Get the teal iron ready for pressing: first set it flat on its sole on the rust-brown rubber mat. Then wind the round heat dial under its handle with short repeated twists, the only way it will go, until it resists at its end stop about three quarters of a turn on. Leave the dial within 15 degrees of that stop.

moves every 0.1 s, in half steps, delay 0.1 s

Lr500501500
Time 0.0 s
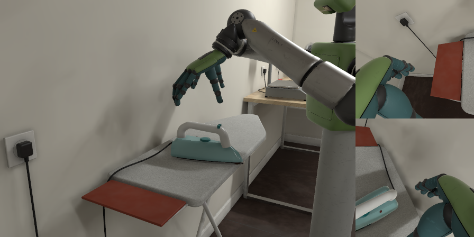C515 R528554559499600500401499489096t515488623i521606624m504606625r487607622l472604602e573521644 L513550458500600500599500512096t515512623i521394624m504394625r487393622l472396602e594541409

R503500512 L503504512500496500500t500494501i500506501m500506500r500506500l500504502
R504500530 L504510530500490502500t500489501i500511501m500512500r500512500l500509504
R507500550 L507514550502482502500t500488501i500512501m500512500r500512500
R509500563 L510520565502478502500t500487500i500512500m500512500r500512500
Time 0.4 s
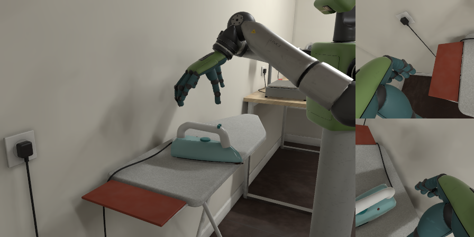C515 R529554563499600500401499489096t515488623i521606624m504606625r487607622l472604602e575521647 L514551462499600500599501517086t515504624i521403626m504403625r487402622l472402605e592541410

R512500577 L512524577502472502500t500494501i500502500m500501500r500506500l501505503
R514500585 L512526585502470502500t501480500i500510500m500505500r500505500l501507503e454502551
R515500591 L511528592504468501500t500497500i500503500m500504500r500503500e454480551
R513500591 L514528593505468503500t500491499i500505500m500504500l500503501e456458552
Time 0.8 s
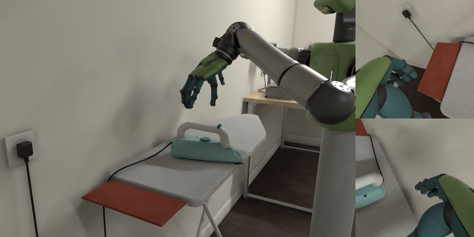C515 R531554580499600500401499489096t515488623i521606624m504606625r487607622l472604602e588525658 L516557480498600503593501537061t516488625i521414626m504410625r488411622l473409609e584543419

R513500591 L516528593503468503500t499507499i500499500m500502500e457448558
R513500589 L513528591502468502500i500499500m500501500e457444568
R514500583 L511528592504466501500e458442579
R512500575 L514528593504466501500e461444586
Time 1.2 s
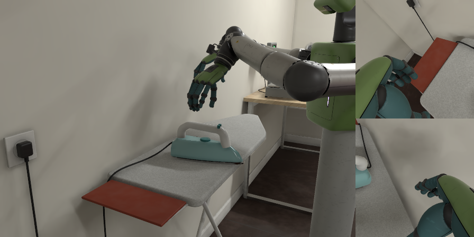C515 R534554600499600500401499490096t515488623i521606624m504606625r487607622l472604602e605529669 L519563500495600504581502558063t515492624i521414626m504413625r488413622l472411609e574533432

R509500561 L513528591504468501500e467446593
R507500550 L514528593505468503500e472446600
R504500530 L513528591505468503500e480448607
R503500512 L515528591504468501500e483468610
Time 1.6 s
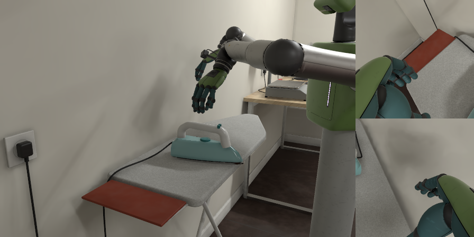C515 R536554613499600500401499489096t515488623i521606624m504606625r487607622l472604602e618532673 L522569520491599505564502577064t515493624i521414626m504413625r488413622l472411609e567521452

L512526585504470501500e485498603
L512524577503472503500
L509520563502478502500
L508514547502484502500
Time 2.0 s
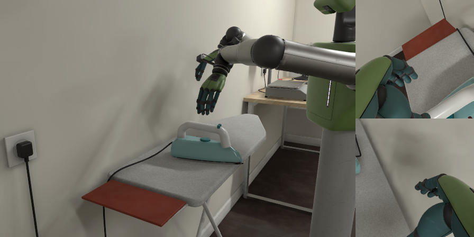C515 R537554613499600500401499490096t515488623i521606624m504606625r487607622l472604602e619532674 L525575538488599505546501589064t515493624i521414626m504413625r488413622l472411609e563518474

L504510530502490502500
hold
L500500502
L500500500500500500500
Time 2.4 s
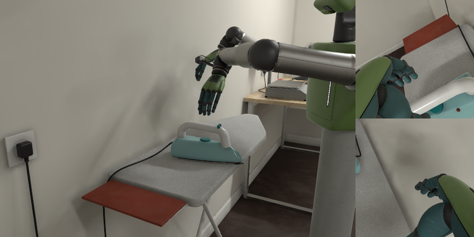C515 R537554613499600500401499490096t515488623i521606624m504606625r487607622l472604602e619532674 L525576543487599506540500592064t515493624i521414626m504413625r488413622l472411609e563521482

L500500500
Lt500498500l500501500
L498512500t500494500i500504500m500505500r500505500l500506500
L494530501
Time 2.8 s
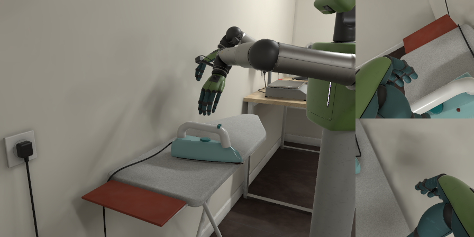C515 R537554613499600500401499490096t515488623i521606624m504606625r487607622l472604602e619532674 L525576543487599506540500592063t515492624i521414626m504413625r488413622l473412609e563521482

L492550502500498500500t500495500m500505500r500505500l500505500
L490562502t500495500i500504500m500505500r500505500l500505500
L490566502500498500500i500504500m500505500r500505500l500505500
L491560504t500496501i500505500m500505500r500505500l500505500e497552507
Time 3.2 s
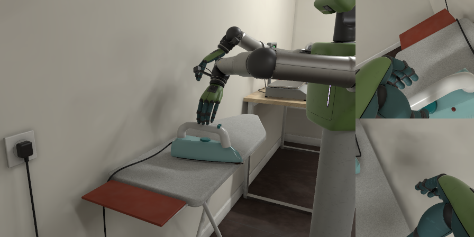C515 R537554613499600500401499490096t515488623i521606624m504606625r487607622l472604602e619532674 L524588544487599505539500592050t515485624i521419626m504420625r488420622l472420609e562527483

L495550503t500497501i500505500m500505500r500505500l500505500
L496538501t500496500i500506500m500505500r500505500l500505500e501538504
L496522501t500495500i500506500m500505500r500505500l500505500e500526502
L498510500t500495500i500506500m500505500r500505500l500505500
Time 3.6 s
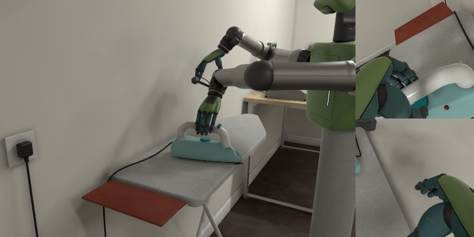C515 R537554613499600500401499490096t515488623i521606624m504606625r487607622l472604602e619532674 L522598544487599505539500592040t515481625i521426626m504427625r488426622l472426609e562536485

Lt500495500i500506500m500505500r500505500l500505500
Lt500495500i500506500m500505500r500505500l500505500
Lt500494500i500506500m500505500r500505500l500505500
Lt500494500i500507500m500505500r500505500l500505500
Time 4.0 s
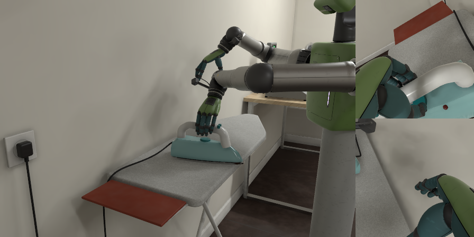C515 R537554613499600500401499490096t515488623i521606624m504606625r487607622l472604602e619532674 L522598544487599505539500592027t515475625i521434626m504433625r488433622l472432609e562538485

Lt500494500i500507500m500505500r500505500l501500500
Lt500495500i500507500m500505500r500505500
Lt500494500i500507500m500505500r500505500l500499500
Lt500494500i500502499m500505500r500505500
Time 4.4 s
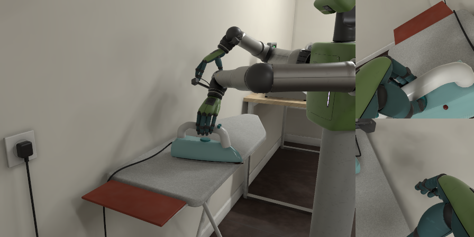C515 R537554613499600500401499490096t515488623i521606624m504606625r487607622l472604602e619532674 L522598544487599505539500592013t515468625i521440626m504439626r488439622l473433609e562538484

Lt500499500m500506500r500505500
Lt500499499m500506500r500505500
Lm500506500r500501500
Lt501487496i500506498m500502498r500502499l500501500
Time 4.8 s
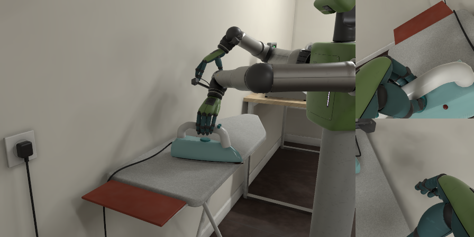C515 R537554613499600500401499490096t515488623i521606624m504606625r487607622l472604602e619532674 L522598544487599505539500592009t515467625i521440626m504446626r487444622l472433609e562538484

Lt503472489i499514495m500504496r500504498l500502500
Lt505460480i499522491m500508495r501506497l501503500
Lt505460478i498523489m501510495r501507497l501503499
Lt504463480m501508496l501504499
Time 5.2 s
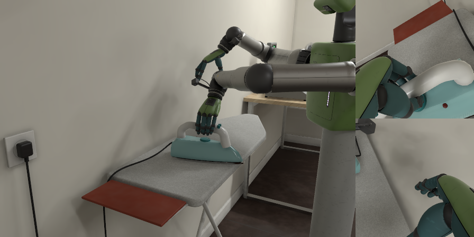C515 R537554613499600500401499490096t515488623i521606624m504606625r487607622l472604602e619532674 L522599544487599505539500592000t517461623i527443625m504449623r488445621l473434610e562538485

L500488500r500505498l500504499
L500480500m500505497
L500468500r501505498
L502458500
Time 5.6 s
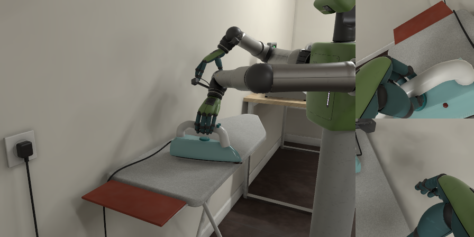C515 R536554613499600500401499490096t515488623i521606624m504606625r487607622l472604602e619532674 L522598544487599506539500592000t517461623i526443624m505450623r487446621l472434609e562538484

L502448500
L502450500
L502464500500500498500i494522490l502504499
hold
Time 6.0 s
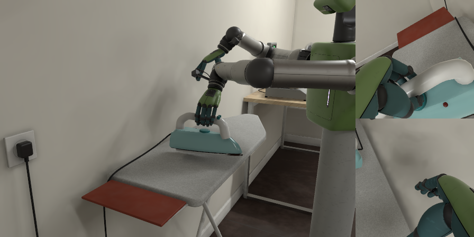C515 R536554613499600500401499490096t515488623i521606624m504606625r487607622l472604602e619532674 L522589544487599506539500592000t517460623i525443624m505450623r488446621l472434609e562534484

hold
hold
hold
hold
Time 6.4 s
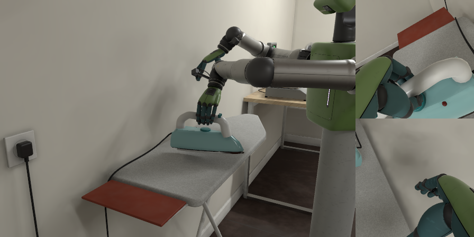C515 R536554613499600500401499490096t515488623i521606624m504606625r487607622l472604602e619532674 L522589544487599506539500592000t515460623i521442624m505450623r488447620l473436609e562533484

hold
hold
hold
Lt505466481m500504498l501502500
hold
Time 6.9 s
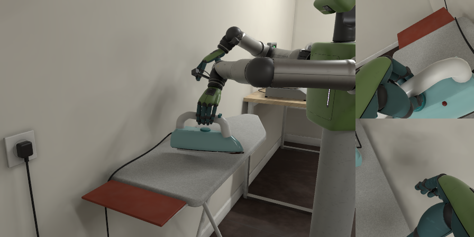C515 R536554613499600500401499490096t515488623i521606624m504606625r487607622l472604602e619532674 L522589544487599506539500592000t515460623i521442624m505450623r488447620l473436609e562533484

hold
hold
hold
L488490484
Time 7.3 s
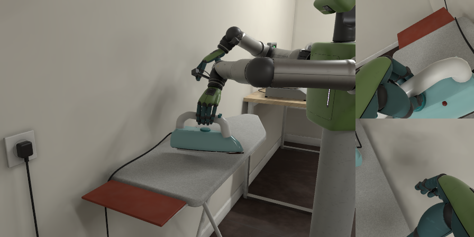C515 R536554613499600500401499490096t515488623i521606624m504606625r487607622l472604602e619532674 L522589544487599506539500592000t516460622i521442624m505450623r488447621l473436609e562533484

L475492469498502498500
L461492453498504498500
L455492444500506500500t504467482r501505498l501503499e499474459
L450492437500506500500e503462456
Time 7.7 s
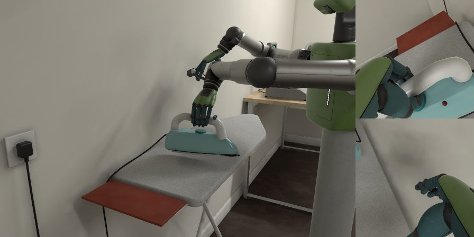C515 R536554613499600500401499490096t515488623i521606624m504606625r487607622l472604602e619532674 L516589537488599505541500591000t516459622i521442624m505450623r488447621l473436609e562533479

L444492430498506498500e503474456
L439494427498506498500e503488456
L439492427500506498500e503492458
L442490429e504494462
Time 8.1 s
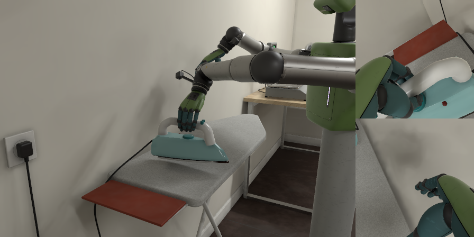C515 R536554613499600500401499490096t515488623i521606624m504606625r487607622l472604602e619532674 L503589522489599506545500589000t516459622i521442624m505450623r488447621l473436609e562529469

L442492429498506500500e505506464
L442494429498506500500e505510468
L441492427500506498500e504504472
L439490427498506498500t504467483i499524490m500503499e504500479
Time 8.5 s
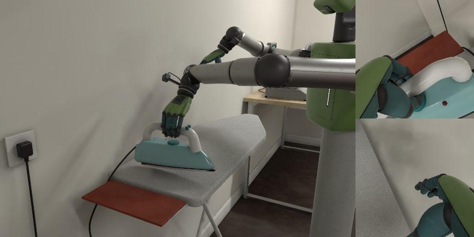C515 R536554613499600500401499490096t515488623i521606624m504606625r487607622l472604602e619532674 L490589506489599506549500587000t516459622i521442624m505450623r488447621l473436609e563530461

L442492429498506500500e503502485
L442496429498506500500e502504489
L442498429500506500500e500508498
L440502431500504500500e499510506
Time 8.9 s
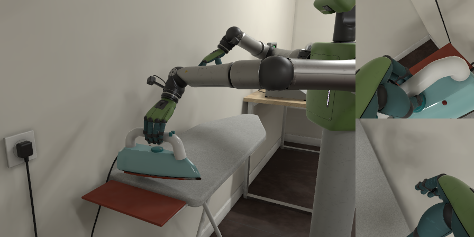C515 R536554613499600500401499490096t515488623i521606624m504606625r487607622l472604602e619532674 L477590490490599506553500585000t516459622i519441625m504449624r488448620l473437609e564531457

L443502433498504500500e497514515
L448504440498504500500e494516522
L456504446498504500500e494516528
L465502459e495514534
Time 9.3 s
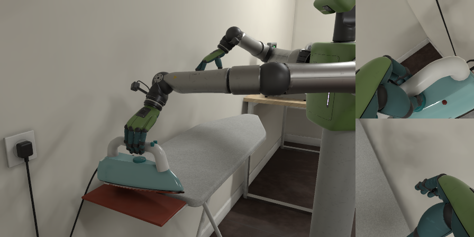C515 R536554613499600500401499490096t515488623i521606624m504606625r487607622l472604602e619532674 L465593475491599506556500583000t516459623i519441625m504449624r488448620l473437609e563535460

L473500471t504468483i500526488r500504498e495510536
L484494485500502500500e497504525
Le498500511
L500490502i498524489
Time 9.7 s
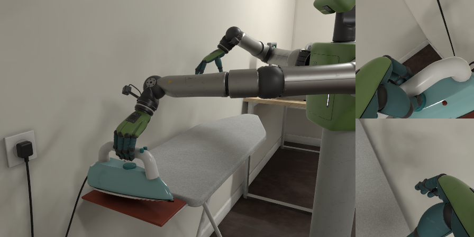C515 R536554613499600500401499490096t515488623i521606624m504606625r487607622l472604602e619532674 L460594469491599506557500582000t516460623i522442624m504449624r488447621l473436609e562538466

L501492504498500500500
hold
hold
hold
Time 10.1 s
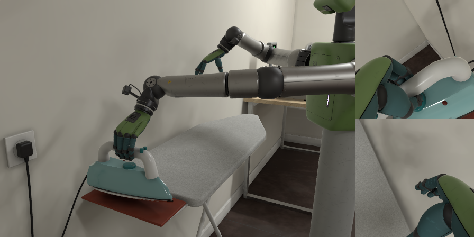C515 R536554613499600500401499490096t515488623i521606624m504606625r487607622l472604602e619532674 L460594469491599506557501582000t516459623i521442624m504449624r488447621l473436609e562539466

hold
hold
Lt503469484r501505498l500503499
hold
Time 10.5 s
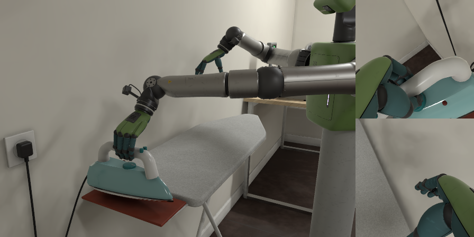C515 R536554613499600500401499490096t515488623i521606624m504606625r487607622l472604602e619532674 L460594469491599506557501582000t516459623i521442624m504449624r488447621l473436609e562539466

hold
hold
hold
hold
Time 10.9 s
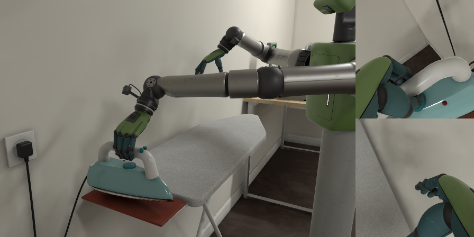C515 R536554613499600500401499490096t515488623i521606624m504606625r487607622l472604602e619532674 L460594469491599506557501582000t516460623i521442624m504449624r488447621l473436608e562539466

hold
hold
hold
hold
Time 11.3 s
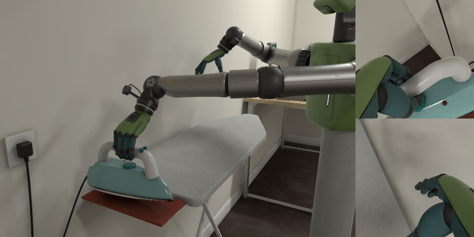C515 R536554613499600500401499490096t515488623i521606624m504606625r487607622l472604602e619532674 L460594469491599506557501582000t516460623i521442624m504449624r488447621l473436608e562539466

hold
hold
hold
hold
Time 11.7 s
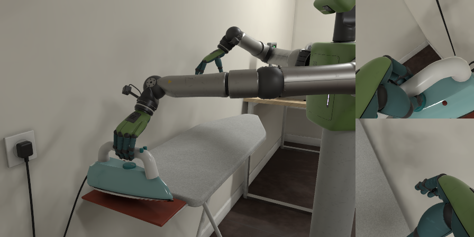C515 R536554613499600500401499490096t515488623i521606624m504606625r487607622l472604602e619532674 L460594469491599506557501582000t516460623i521442624m504449624r488447621l473436608e562539466

hold
hold
Lt503469485m500503499r500505497l499503500
hold
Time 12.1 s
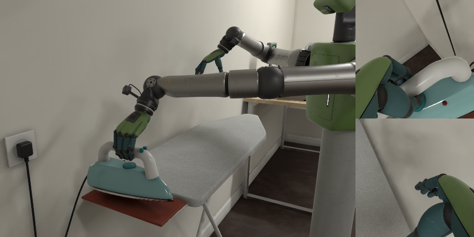C515 R536554613499600500401499490096t515488623i521606624m504606625r487607622l472604602e619532674 L460594469491599506557501582000t516460623i521442624m504449624r488447621l473436608e562539466

hold
Ll500504499
hold
hold
